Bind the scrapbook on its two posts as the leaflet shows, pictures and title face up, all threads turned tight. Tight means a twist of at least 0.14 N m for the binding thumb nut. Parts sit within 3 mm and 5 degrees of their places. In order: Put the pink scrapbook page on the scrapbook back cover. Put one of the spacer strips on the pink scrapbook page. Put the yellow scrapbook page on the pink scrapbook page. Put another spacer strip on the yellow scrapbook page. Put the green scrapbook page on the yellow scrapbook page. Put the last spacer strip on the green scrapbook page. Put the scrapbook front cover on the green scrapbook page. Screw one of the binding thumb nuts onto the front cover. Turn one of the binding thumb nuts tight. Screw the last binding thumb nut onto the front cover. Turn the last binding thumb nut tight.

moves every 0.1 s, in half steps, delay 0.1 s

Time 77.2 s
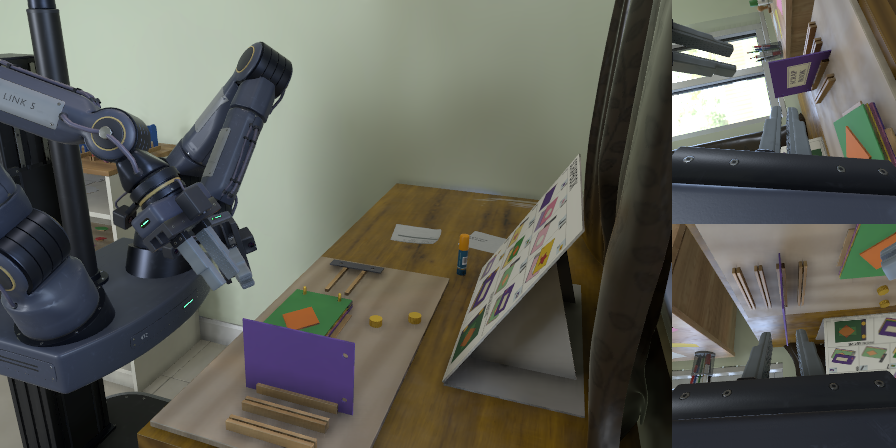C520 R466584419560577477535500594026e357512437 L470597447543516411519595526006e464526544

R488510505 L538506554536506492500
R496502502 L538506554536506492500
L540506558536506494500
L540506560536506496500
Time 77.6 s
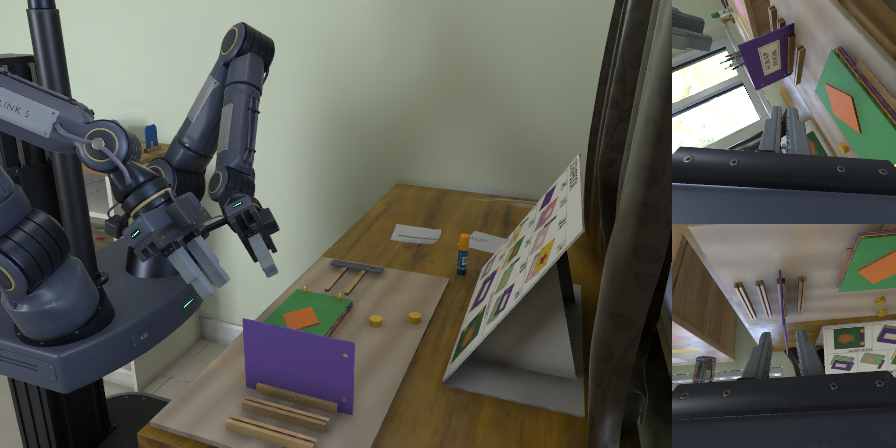C520 R463587420560577477535500594026e356512438 L478598458540535415527583548006e454518560

L542508561538506498500
L540508560538506498500
L538506558538506500500
L538506560536506504500
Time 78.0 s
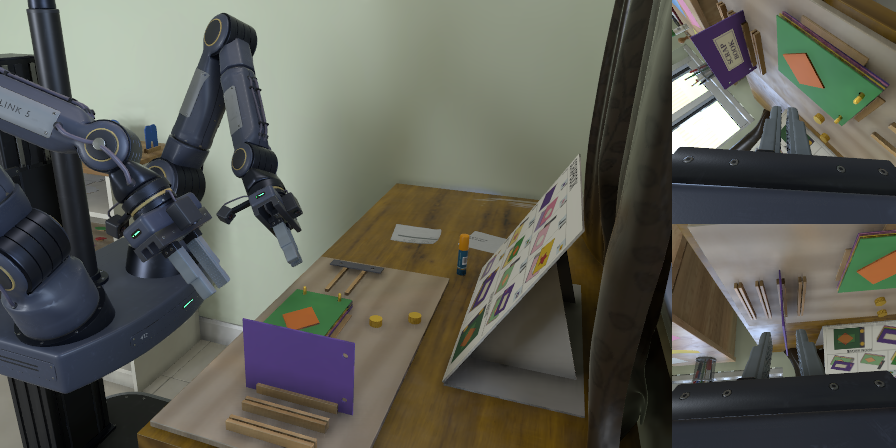C520 R463587420560577477535500594026e356512438 L487600471538556426532567567006e444514568

L540506560536506506500
L538508562537506508500
L536506560537506510500
L536506560537506512500
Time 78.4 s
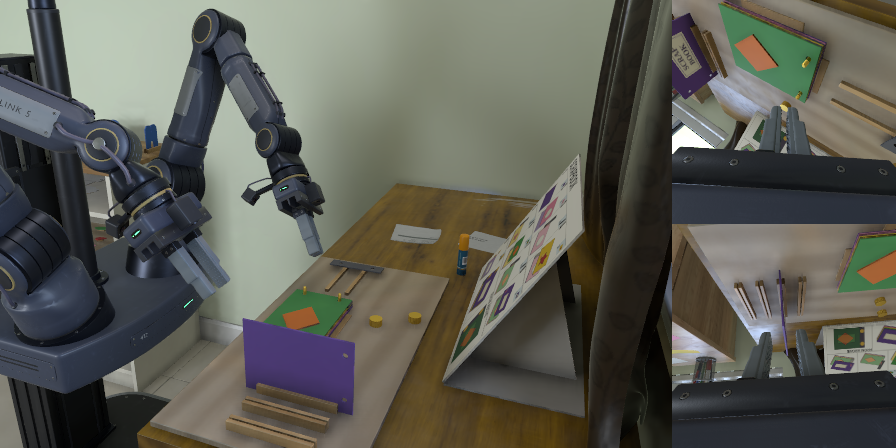C520 R463587420560577477535500594026e356512438 L495601483532575442534548581006e438512569

L534506556535506512500
L532504556535506514500
L532504556535506516500e531510486
L530504554533506516500e535512482
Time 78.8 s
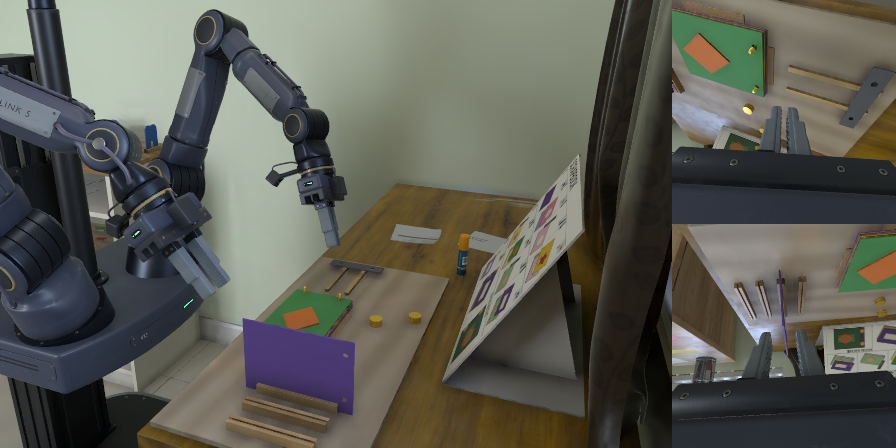C520 R463587420560577477535500594026e356512438 L503602495522590462534529589006e441513567

L530504554533504518500
L527502552533504518500
L525502550531504518500
L521500543525502516500
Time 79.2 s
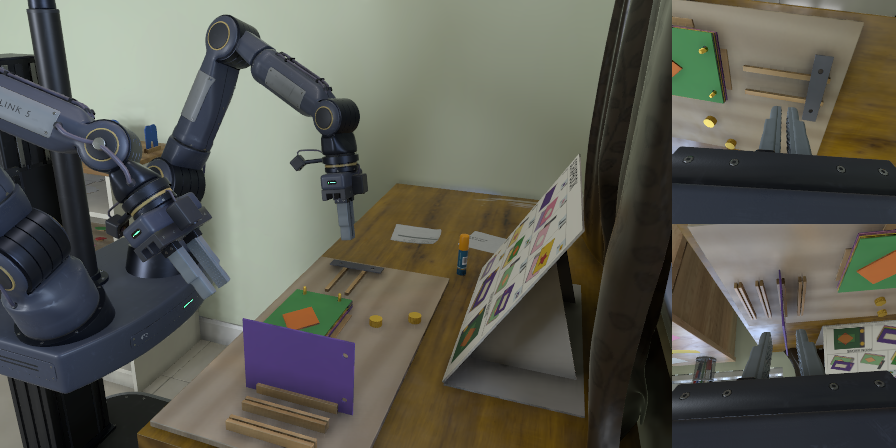C520 R463587420560577477535500593026e356512438 L509603507509598485535511593006e448515562

L516500531519502511500
L509500519512500507500
L503500510506500504500
hold
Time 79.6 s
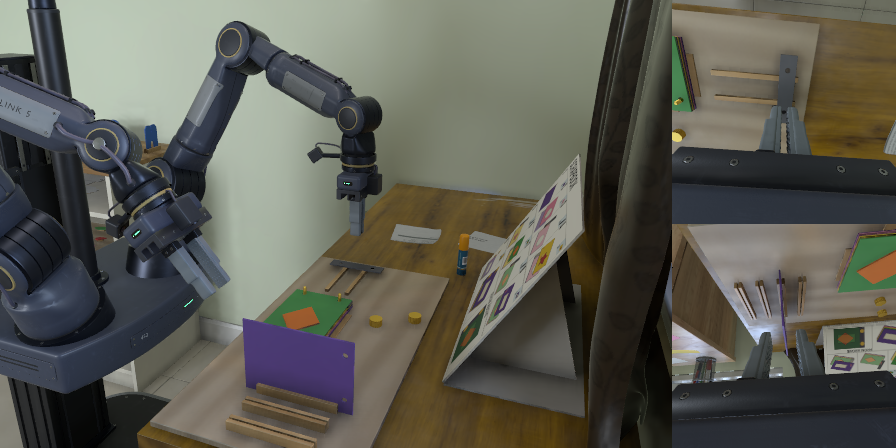C520 R463587420560577477535500594026e356512438 L513603514500600499536501593006e453518558

hold
hold
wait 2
R496498498
L498498498
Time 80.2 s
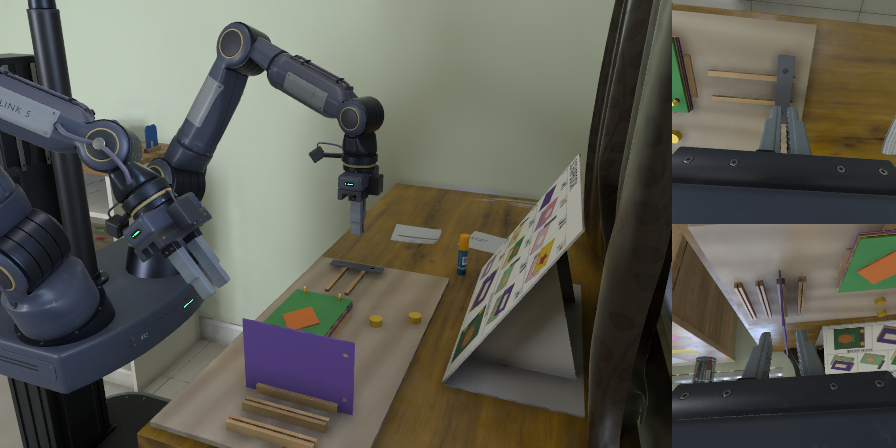C520 R463587420560577477535500594026e356512438 L513603514499600500536500593006e454518557

R498500500
hold
hold
R504502500 L498504502500500500530
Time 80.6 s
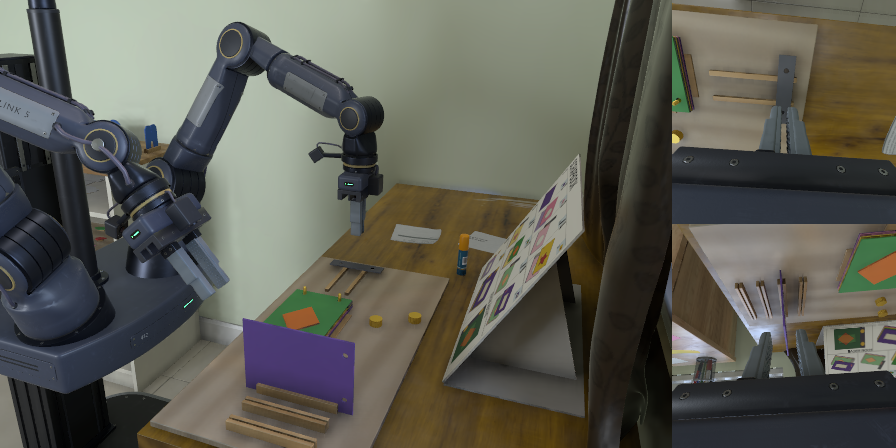C520 R463587420560577477535500594026e355512438 L513603514499600500536500593006e454518557

R510508495498502500500 L498512502
R519516491 L500524502
R527522490 L500532500
R533528488 L498538500
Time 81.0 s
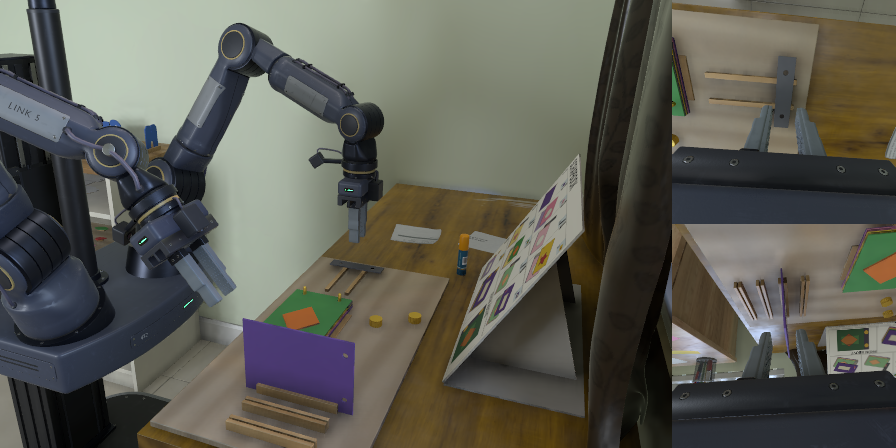C520 R466590418560577476536500593026e359512436 L513607514499600500536500593033e455519557

R535534486 L498542500
R531534488 L498542502500500498500
R525532490 L498540502
R520526493 L498534502
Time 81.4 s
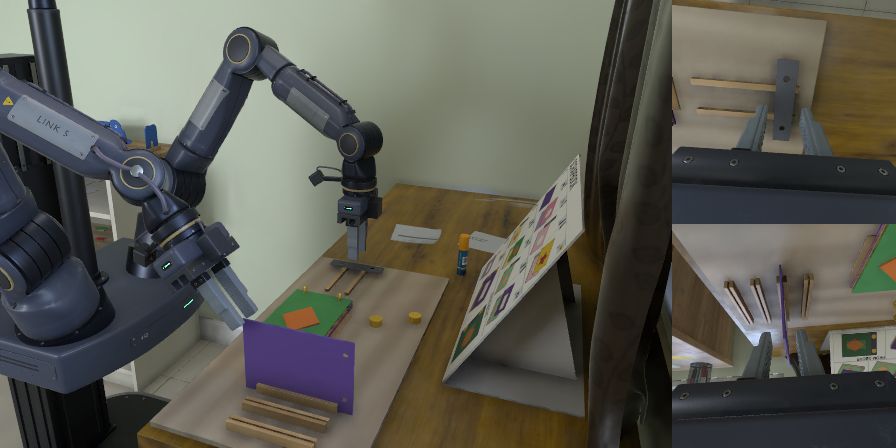C520 R474597416560577476536500593026e370512432 L513616514500600500536500593036e457520555

R516520495 L498528500
R510512495 L498520500
R504506498 L498510500
hold
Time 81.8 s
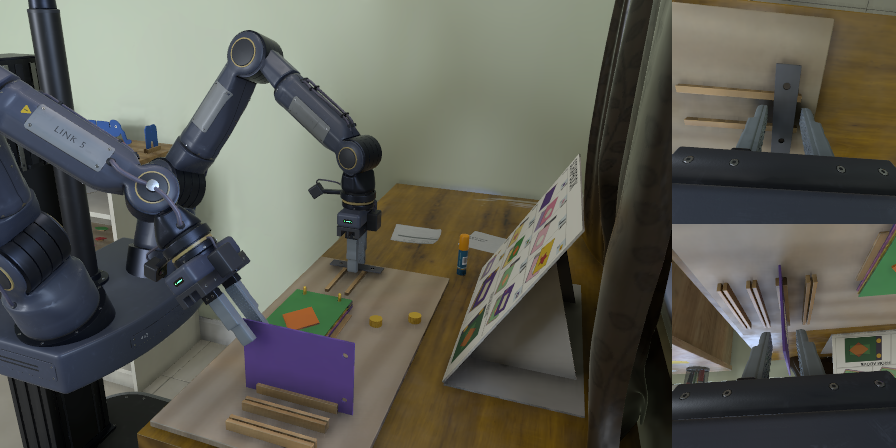C520 R477601414560577476536501593026e376513429 L513622514500600500536500593036e460522554

L500500500
R500498500
hold
hold
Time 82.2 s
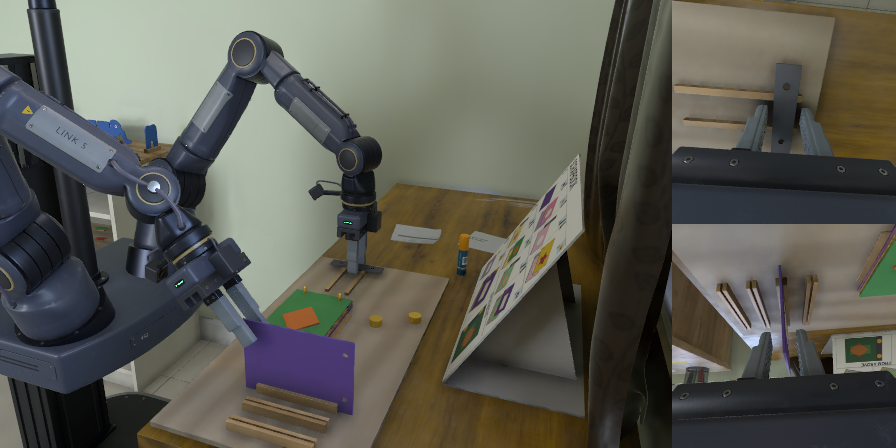C520 R477601414560577476536501593026e377513429 L513622514500600500536500593036e460522554

hold
R498498502500500500474 L498498500500500500464
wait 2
R498498500
hold
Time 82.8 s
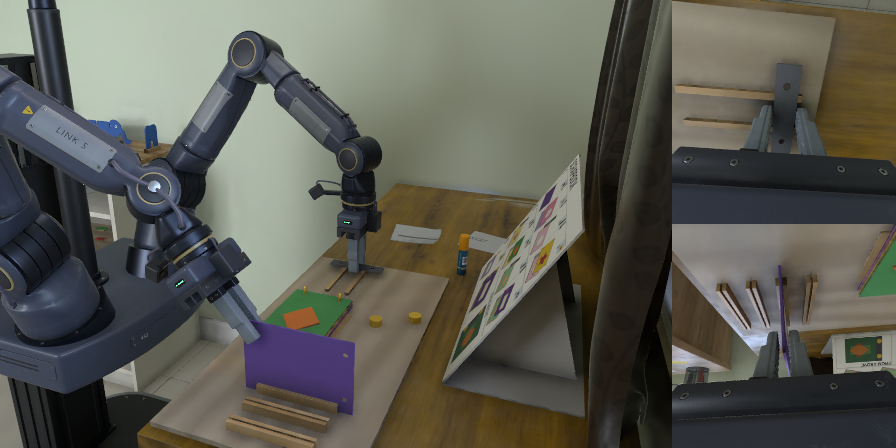C520 R477601414560577476536501593003e377513429 L513622514500600500536500593023e460522554

hold
hold
hold
L498492502
L498482500
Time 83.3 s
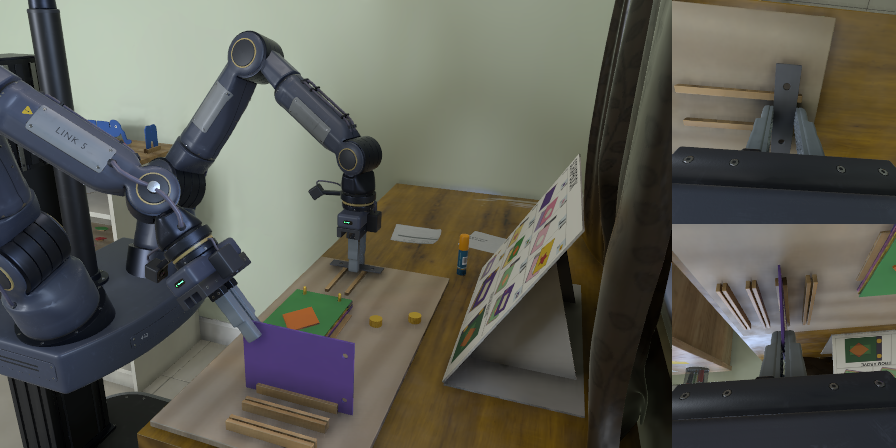C520 R477601414560577477536500593002e377513429 L513622514500600500536500593023e460522554

L495468492
L491460481
L479460461
L470470442
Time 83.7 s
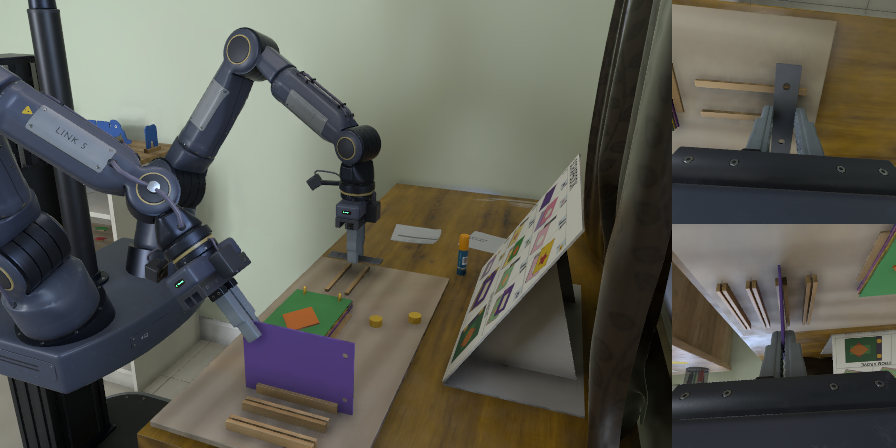C520 R477601414560577477536500593002e377513429 L512615511500600500536500593023e458521554

L463484422
L458496410
L456502407
L456504409
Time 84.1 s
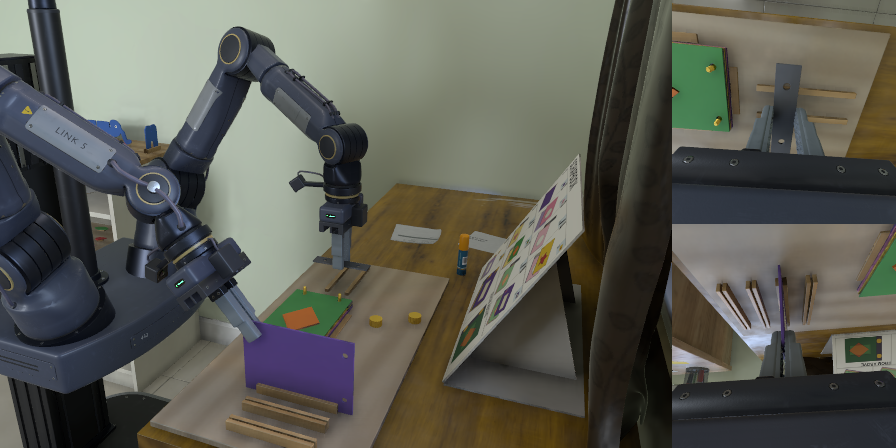C520 R477601414560577477536500593002e377513429 L504613493500600500536500593023e456520547

L463506424
L472508440500502500500
L484508463
L489508483
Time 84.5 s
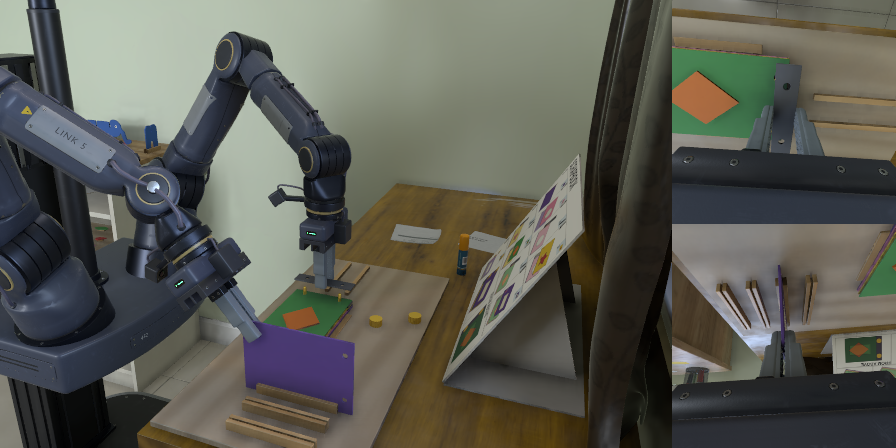C520 R477601414560577477536500593002e377513429 L497614478500600501537499593023e456522537

hold
L498500500
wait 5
L500498502
hold
hold
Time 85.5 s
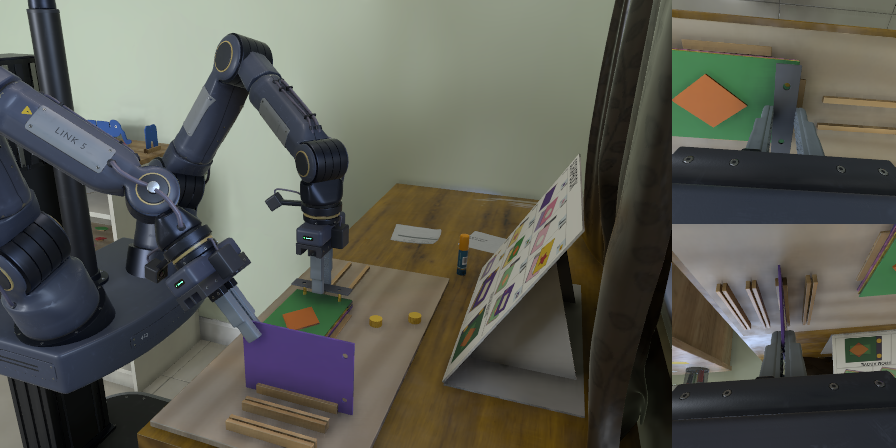C520 R477601414560577477536500593002e377513429 L497615477500600500537500593023e456523535

L498498502
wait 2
L498502502
L498506502
L500510502
L500510502
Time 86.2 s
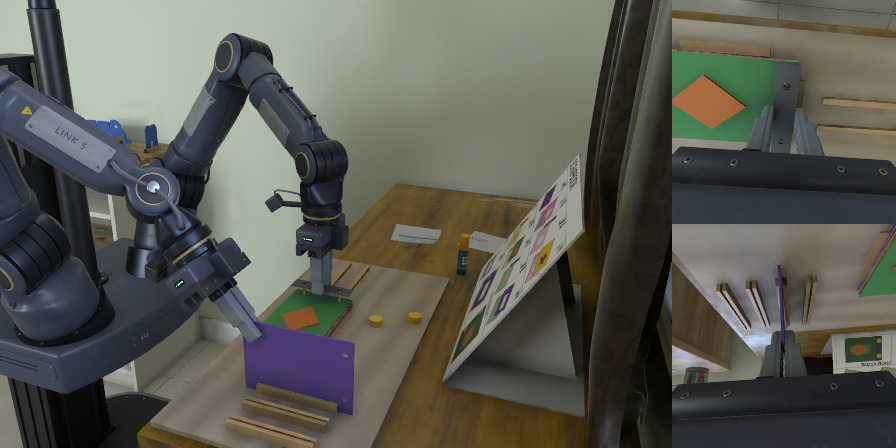C520 R477601414560577477536500593002e377513429 L496616477500600500537500593023e456523535

L498510502
L498510502
L498510502
L498508500
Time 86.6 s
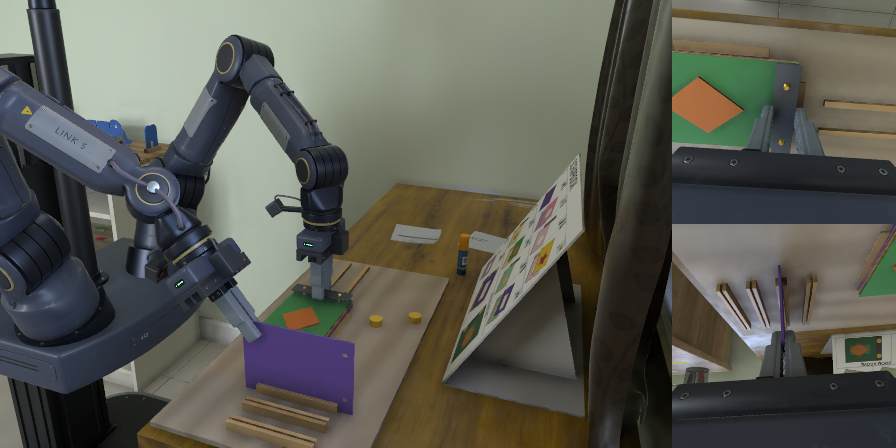C520 R477601414560577477536500593002e377513429 L497619477500600500537500593023e457523534

L500504500
L500504500498498500500
hold
hold
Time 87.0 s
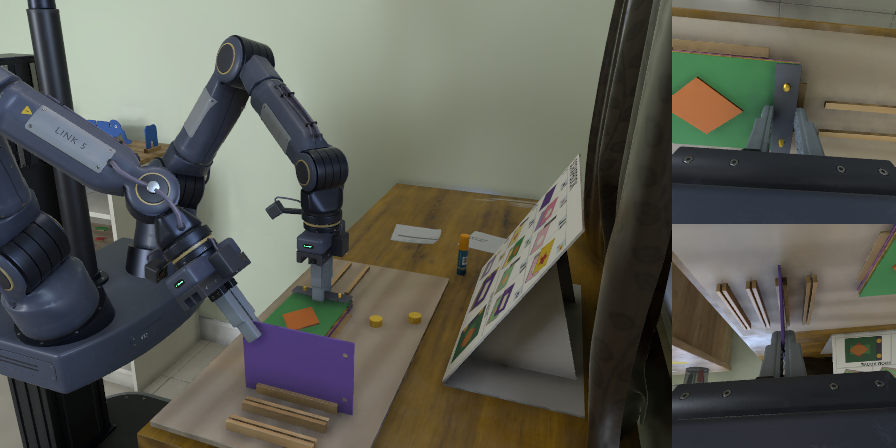C520 R477601414560577477536500593002e377513429 L497619477500600500536500593023e457524534

hold
L498498502500502498510
L498498502500502500509
L498498500500500500500
hold
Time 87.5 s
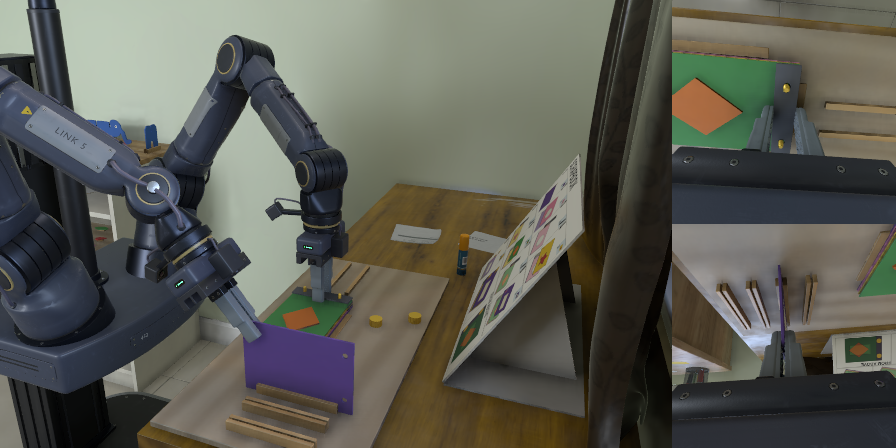C520 R477601414560577477536500593002e377513429 L497620477500600500537500593028e457524534

hold
hold
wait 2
R498492500 L498492502
R498484500 L500484502498498498500
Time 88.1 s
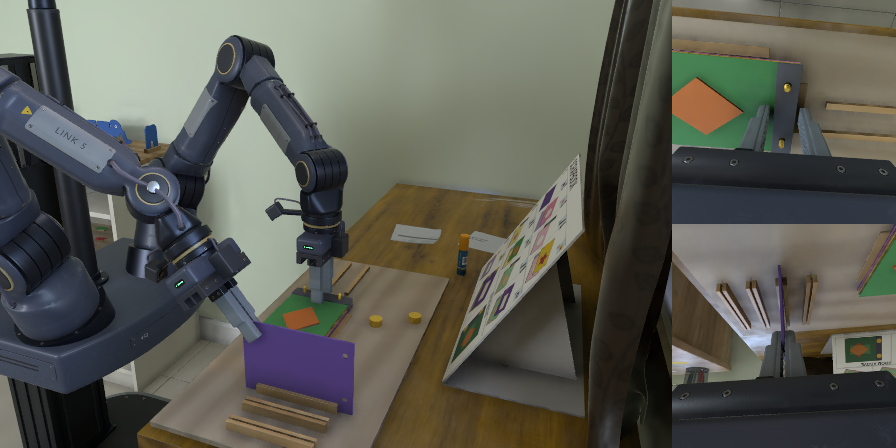C520 R477601414560577477536500593002e377513429 L497620477500600500536500593032e457524534

R498468500 L500474500494498494500
R498450500 L502468498489496489500
R498428500 L502462496481492483500
R500414504 L504464496477488479500
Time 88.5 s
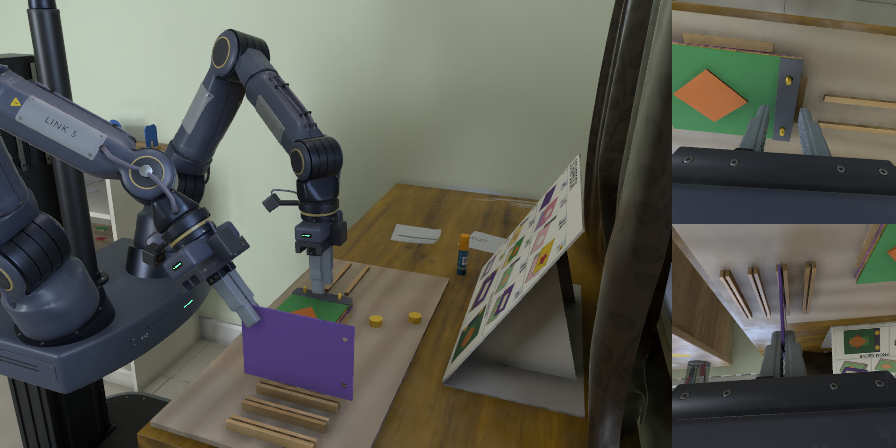C520 R477593414560577476536500593002e373512430 L497614477506600494534504594032e455521537

R500402504 L504464496475488480500
R500400502502500498500 L506462496471488480500
R500410504506498500500 L506460496469488480500
R501434510512496501500 L504460496469488482500
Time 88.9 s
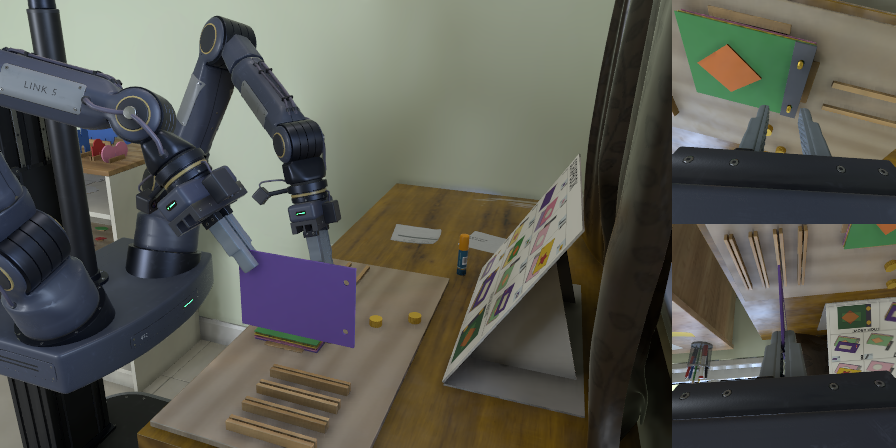C520 R477573414560577477536499593002e366512433 L498606475522594475527518594032e447515546

R503460514520492501500 L504458494469488484500
R503482518526488500500 L502458494467488484500
R503498520532488500500 L498460494467490488500
R503504522534488500500 L492460495465492490500
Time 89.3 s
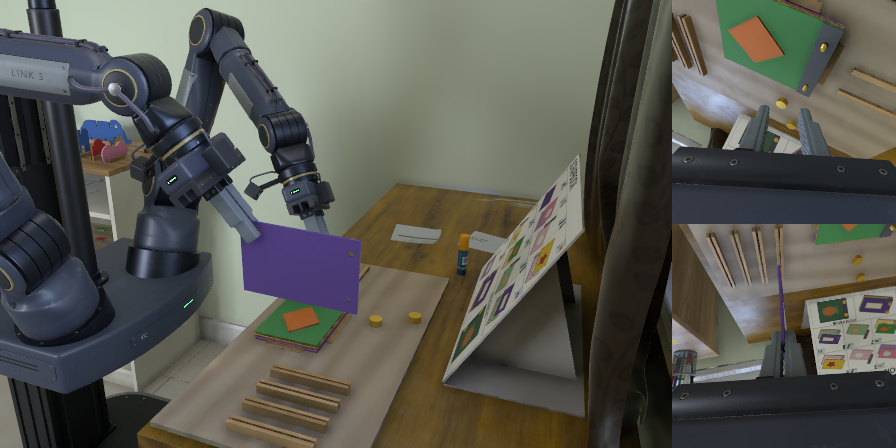C520 R478566417560580494530484594002e365512434 L499598474536583457522537590032e440512555

R505506522534486500500 L486462493463494490500
R503504522534486502500 L477464491463496492500
R503504522536486502500 L471466490462498496500
R502504524536486502500 L467468488462500500500
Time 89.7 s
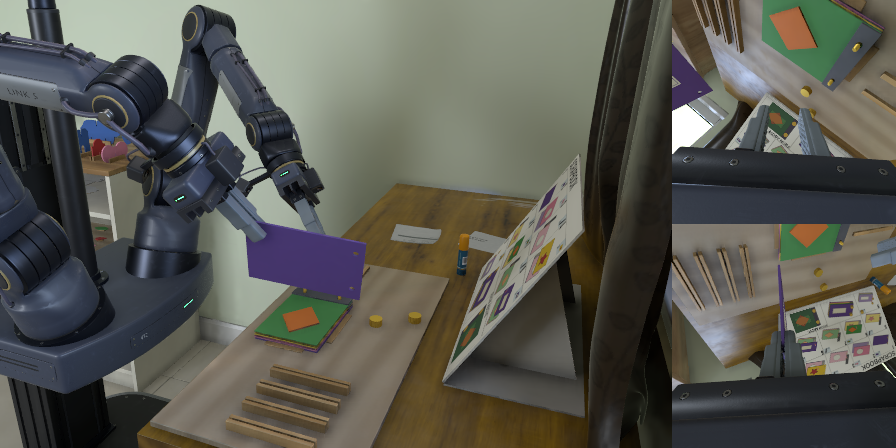C520 R479567422559578520521461590002e369512432 L496590472542567438522559578032e434510563

R502502524536486502500 L465470490462502502500
R501502522534486502500 L463470490464502502500
R503502522534486502500 L463468492462504504500e513512541
R501502522536486500500 L461468488462506508500e514512533
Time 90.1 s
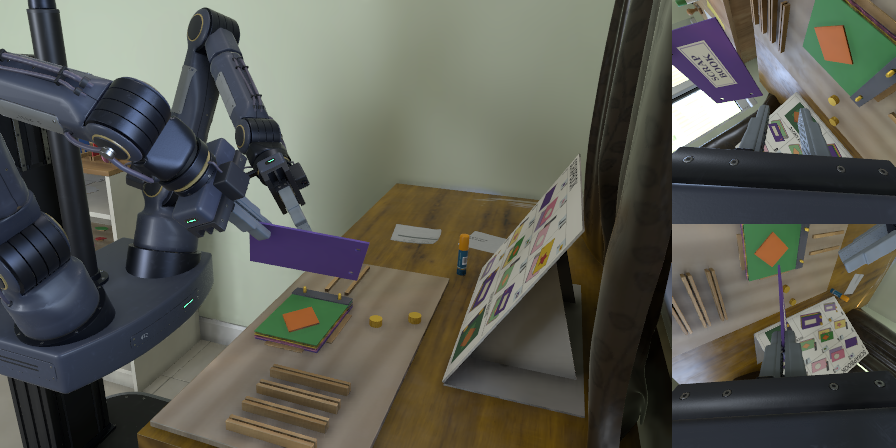C520 R479568426554570546513439578002e375513428 L488584470541548422521578559032e435512573

R501500522536486500500 L461468490463508510500e512512527
R501500520536486502500 L459470491465508512500e511510519
R501500520534486502500 L459470493465510514500e511508515
R499500520534486502500 L461470492467512514500
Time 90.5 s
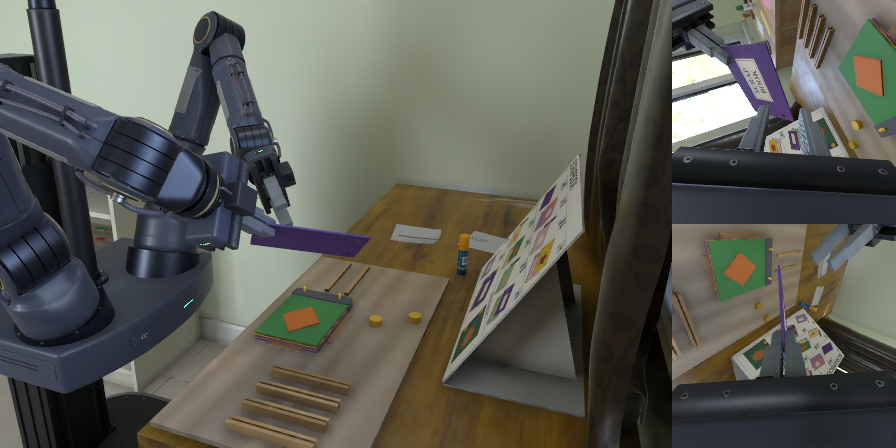C520 R480569431548556568506421560002e382516422 L480577468533529410516592535032e437514579

R499498520536486502500 L463472492467514516500
R501498520536484502500 L465472492469514516500
R501498518536486502500 L468474494473514516500
R499498518534486502500 L470478498477514514500
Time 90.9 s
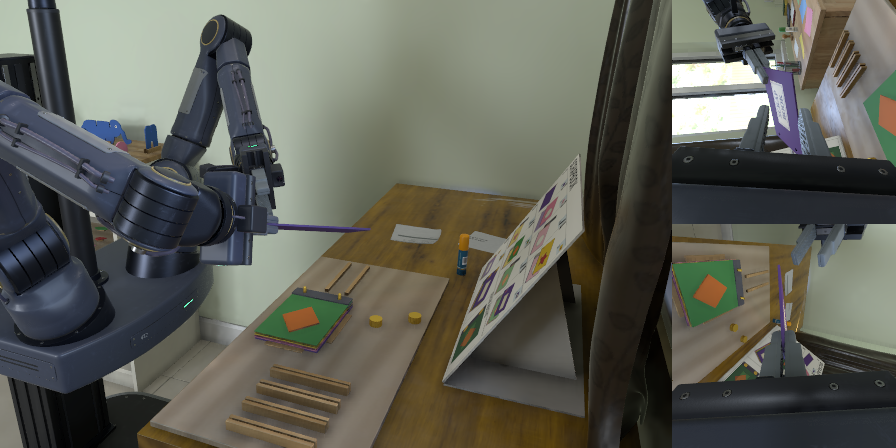C520 R481569434539536585502408538002e390521416 L473571466522510403507599512032e440516580

R499498518534486502500 L478484499483510511500
R501498516534486500500 L488488499488506507500
R499498514534488500500
R499498512528488502500 L496498500
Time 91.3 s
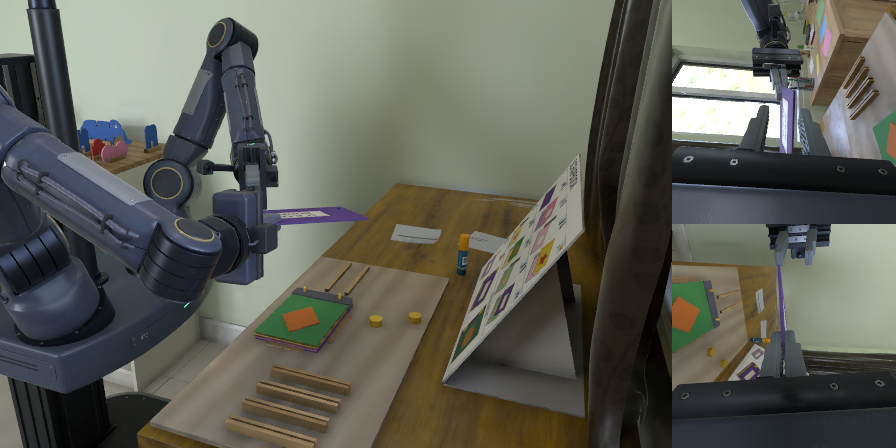C520 R481569438529513595500401514002e397527409 L469568466515501401500600501032e443517581

R499496510520492501500
R498498506514496501500
R498498504
R500498504502498500500
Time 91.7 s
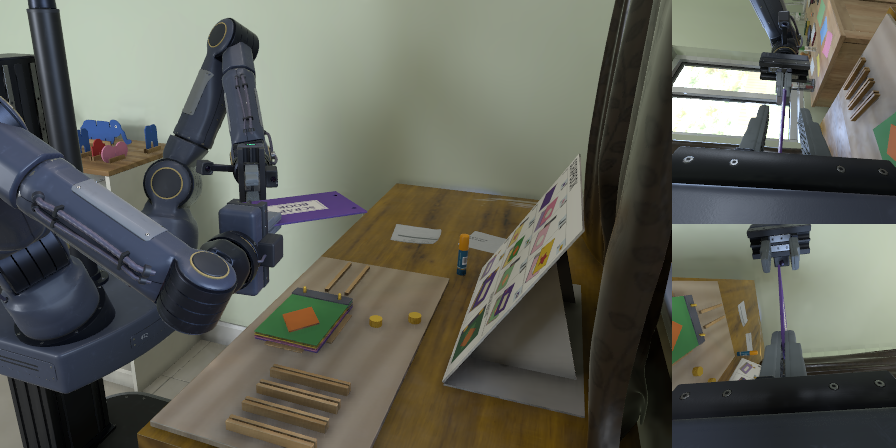C520 R481569439524500597501400500002e401532405 L469568466515500401500600500032e444517581

hold
hold
R498498500
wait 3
L500498496
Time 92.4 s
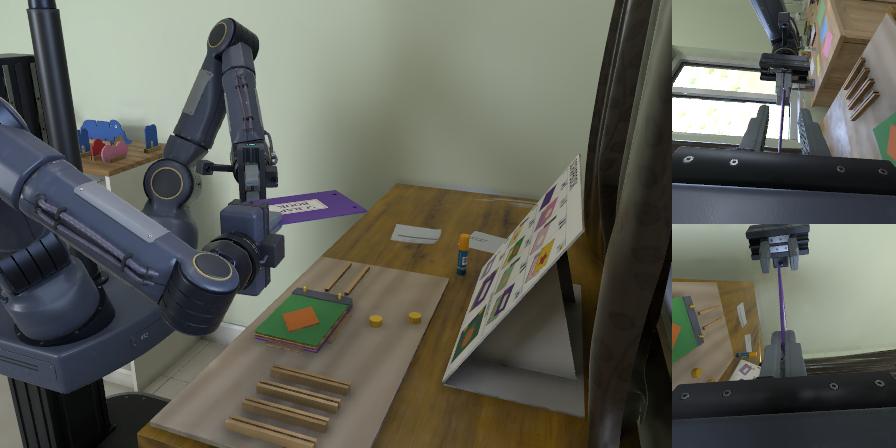C520 R481568439524500597501400500002e401533405 L469568466515500401500600500032e444517581

L501498488
L502498476
L504498468500500502500
L504500464
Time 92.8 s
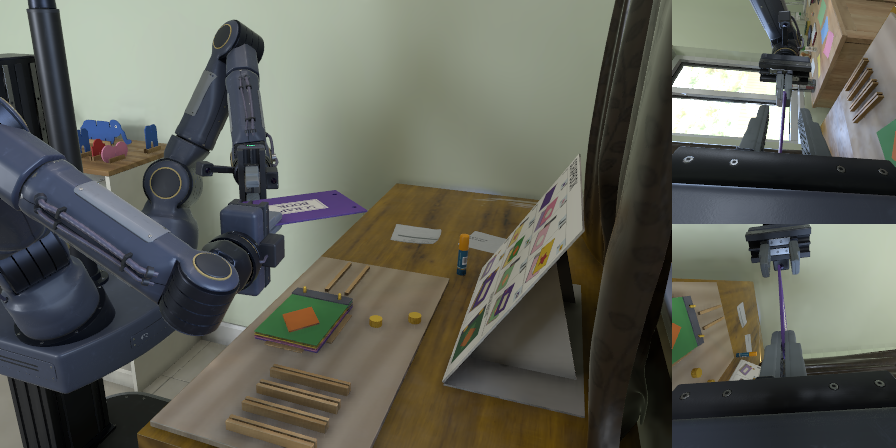C520 R481568439524500597501400500002e401533405 L470568462515500401500600500032e447518580

L504498466
L502498474
L501498484
L499500492
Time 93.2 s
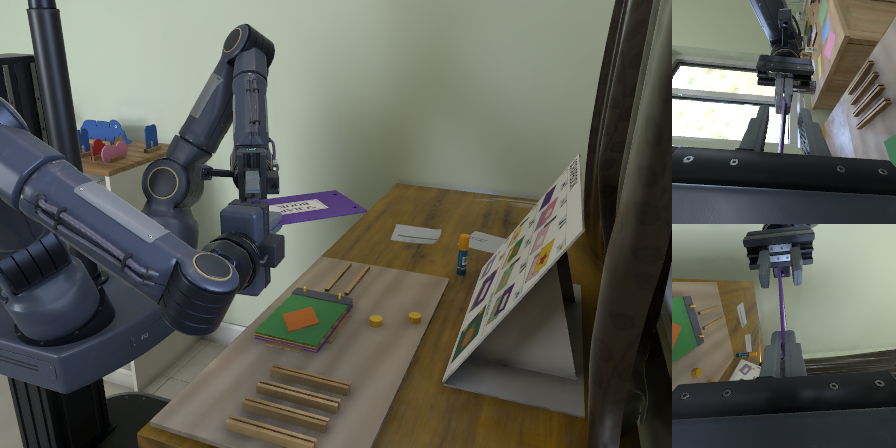C520 R481568439524500597501400500002e401533405 L471568455515501401499600501032e453520575

hold
hold
hold
L498498502500502500468
hold
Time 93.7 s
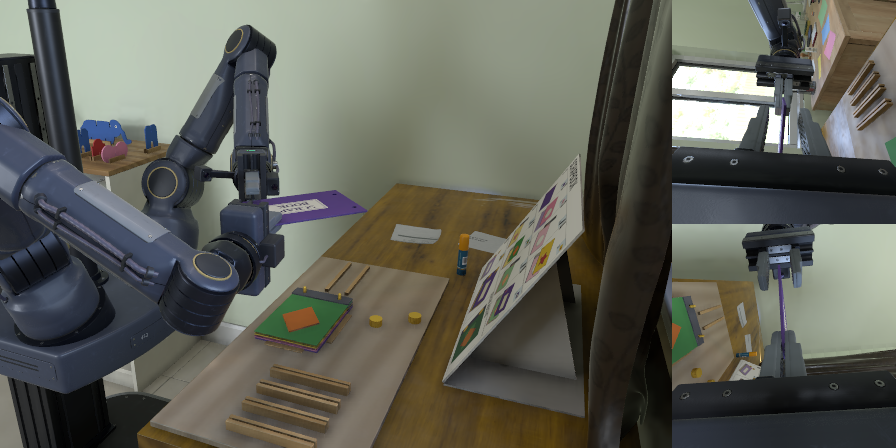C520 R481568439524500597501400500002e401533405 L471568454515501401499600501032e454521574

hold
hold
hold
hold
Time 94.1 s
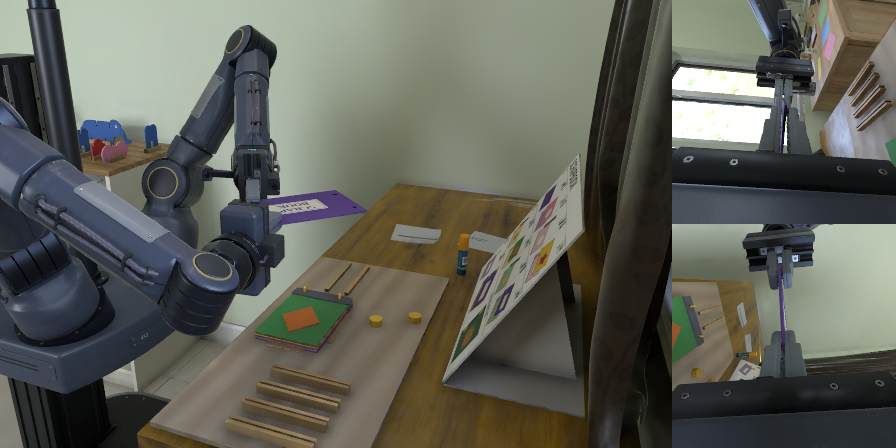C520 R481568439524500597501400500002e401533405 L471568454514501401499600501003e454521574

hold
hold
R498498502500500500524
hold
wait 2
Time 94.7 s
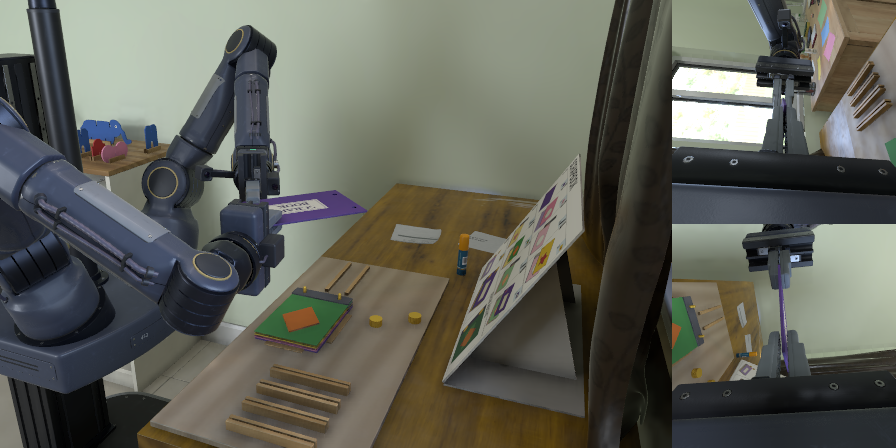C520 R481568439524500597501400500015e401533405 L471568454514501401499600501002e454521574

hold
hold
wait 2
R495500490
R492500476 L498498502498498500500
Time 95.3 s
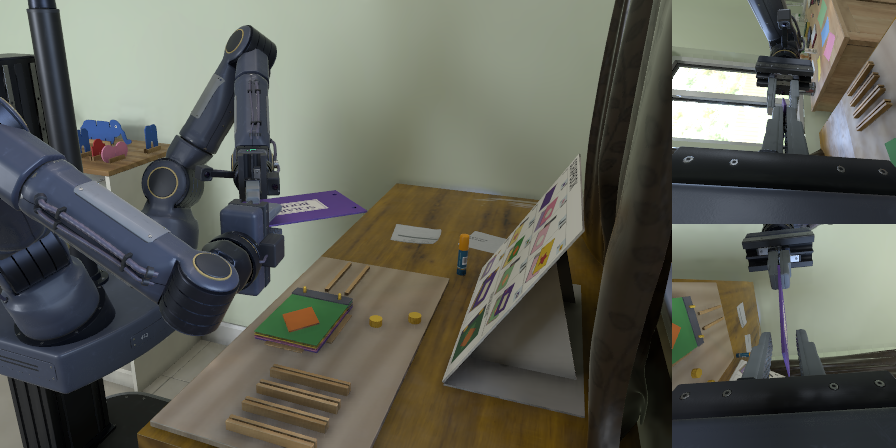C520 R481568439524500597501400500026e401533405 L471568454514501401499600501002e454521574

R487500457498500500500 L500504500498496500500
R485500447494500500500 L500512498498492500500
R487502449486502503500 L502526496498484500500
R489502459478502507500 L504538494498476500500
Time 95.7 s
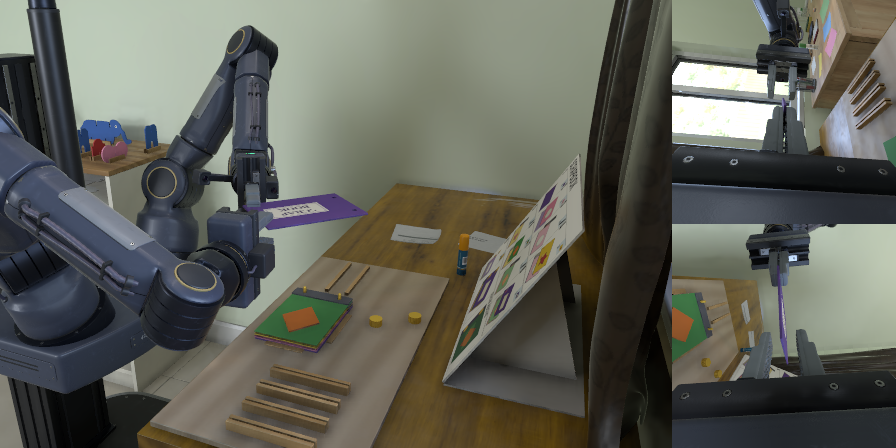C520 R479569429524503597501400503026e400534404 L471570454519500402499600499002e455521573

R492504474473502510500 L508550494498468502500
R493506486469502510500 L508558494498464502500
R495506492465502510500 L508562494498464502500
R495506492463502510500 L508562494498462502500
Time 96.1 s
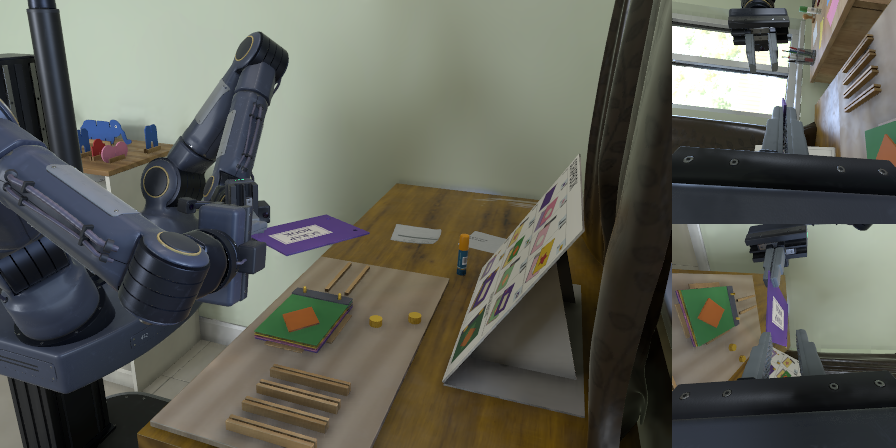C520 R477570424525525594508403523026e399531406 L473582452541499409498600498002e462524559

R495506492465502510500 L508562494498462502500
R495506490465502510500 L508560494498464500500
R495506488465502510500 L506560494496464500500
R495506490465502510500 L506560496496466502500
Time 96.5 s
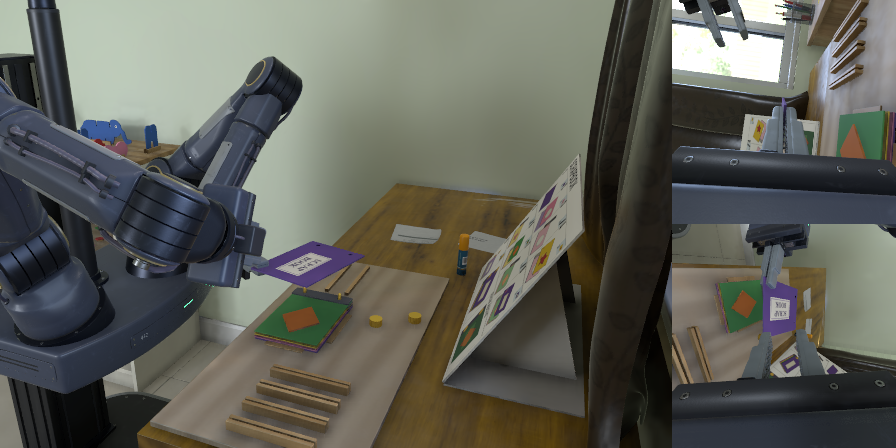C520 R477572422523550583516414548026e397526411 L475595450563498423498600496002e471534536

R495506488465502510500 L504556498498472502500
R495504488463502510500 L502552500498480500500
R495502490467502510500 L500542502498488500500
R495502492473502510500 L500534502
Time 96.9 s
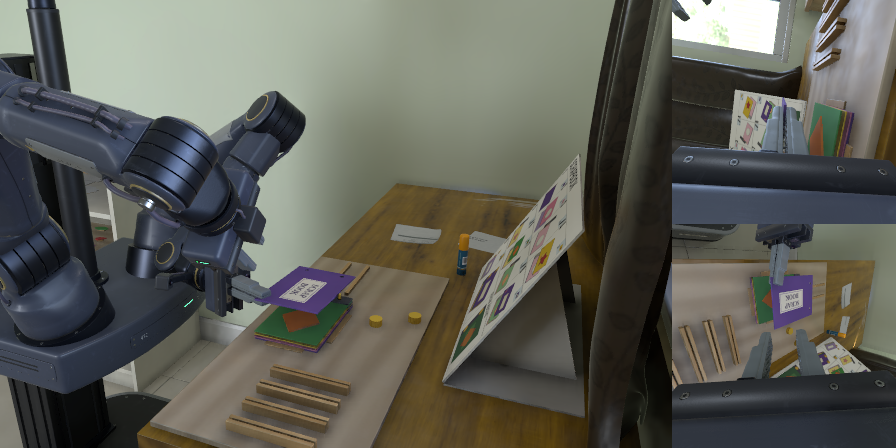C520 R476573419519572567523430568026e396522416 L476607449576498436498600494002e473548517

R496502494478502507500 L500524502
R498500496486502503500 L498516502
R498498500494500500500
hold
